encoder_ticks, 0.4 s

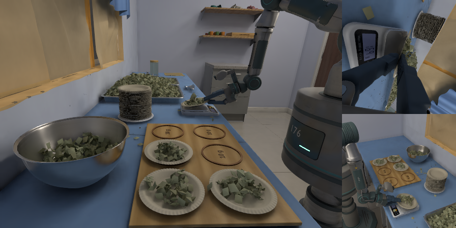R joints 75 60 115 -69 -62 95, 367 -460 75, 89 -13 -44, 44 -6 90, 3. Torso joints 221. Base. Camera 617 531 342, -6 -94 -33, -100 5 3
2899,2730,3360,1265,1340,3126,3,221,0,0,2048

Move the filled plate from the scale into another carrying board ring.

2920,2755,3356,1258,1239,3103,1,221,0,0,2048
